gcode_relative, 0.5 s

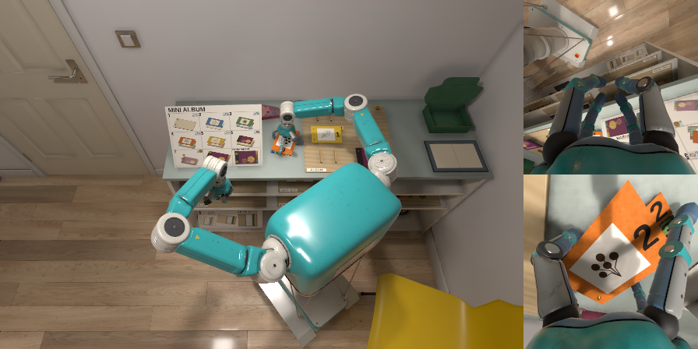R 528 -218 14, 0 -1 -100, 82 57 -1, 103, tips 0 -59 123, 93 0 111, 0 57 123, -94 0 110. L 376 233 163, -1 0 -100, 25 97 0, 22, tips 0 18 123, 18 0 123, 0 -18 123, -18 0 123. Base. Camera -200 444 1327, 42 -29 -86, -59 -81 -1

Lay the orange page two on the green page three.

T1 G91 G1 X0.2 Y0.2 Z1.1 A0.0 B0.0 C0.0 S113.6
T1 M100 (thumb) 0.0 -8.4 -0.3
T1 M100 (index) -0.9 0.0 1.2
T1 M100 (middle) 0.0 8.8 0.2
